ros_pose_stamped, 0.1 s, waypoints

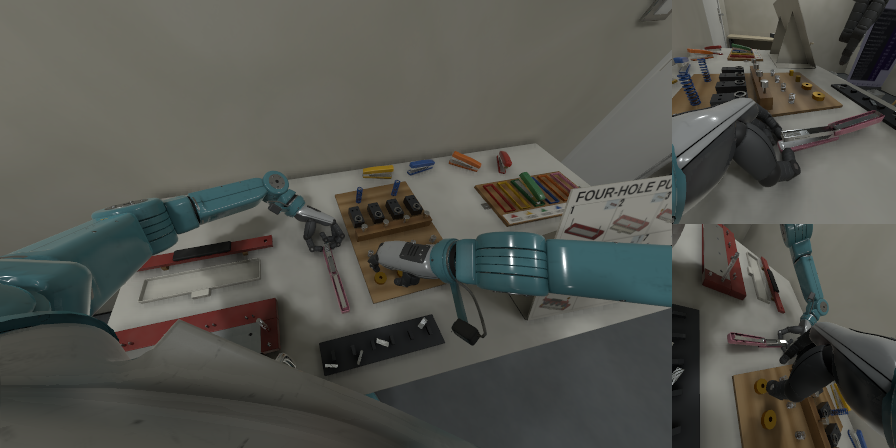R 366 -13 107, 11 6 -99, 23 97 9, 19, tips 15 23 124, 15 71 125, 6 44 74. L 434 146 -1, -59 -40 -70, -57 82 0, 9, tips 18 -29 106, 18 -62 108, 7 -44 71. Base. Camera 153 24 534, 56 20 -80, 33 -94 0
right_pose: {position: {x: 0.3665, y: -0.0133, z: 0.1072}, orientation: {x: 0.120, y: 0.991, z: 0.039, w: 0.051}}
right_gripper: {position: 0.0193}
right_thumb: {thumb_x: 0.0152, thumb_y: 0.0229, thumb_z: 0.1239}
right_index: {index_x: 0.0153, index_y: 0.0709, index_z: 0.1248}
right_middle: {middle_x: 0.0065, middle_y: 0.0436, middle_z: 0.0736}
left_pose: {position: {x: 0.4336, y: 0.1456, z: -0.0012}, orientation: {x: 0.275, y: -0.881, z: 0.114, w: 0.369}}
left_gripper: {position: 0.0086}
left_thumb: {thumb_x: 0.0175, thumb_y: -0.0294, thumb_z: 0.1064}
left_index: {index_x: 0.0179, index_y: -0.0622, index_z: 0.1080}
left_middle: {middle_x: 0.0065, middle_y: -0.0439, middle_z: 0.0712}
base: {forward: 0.0000, left: 0.0000, turn_left: 0.000}

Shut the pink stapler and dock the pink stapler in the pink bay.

right_pose: {position: {x: 0.3537, y: -0.0071, z: 0.1022}, orientation: {x: -0.031, y: 0.997, z: 0.035, w: 0.060}}
right_gripper: {position: 0.0214}
right_thumb: {thumb_x: 0.0153, thumb_y: 0.0210, thumb_z: 0.1249}
right_index: {index_x: 0.0154, index_y: 0.0724, index_z: 0.1257}
right_middle: {middle_x: 0.0066, middle_y: 0.0440, middle_z: 0.0729}
left_pose: {position: {x: 0.4336, y: 0.1456, z: -0.0032}, orientation: {x: 0.275, y: -0.881, z: 0.113, w: 0.369}}
left_gripper: {position: 0.0000}
left_thumb: {thumb_x: 0.0182, thumb_y: -0.0377, thumb_z: 0.1024}
left_index: {index_x: 0.0198, index_y: -0.0521, index_z: 0.1031}
left_middle: {middle_x: 0.0065, middle_y: -0.0439, middle_z: 0.0670}
base: {forward: 0.0000, left: -0.0002, turn_left: 0.000}
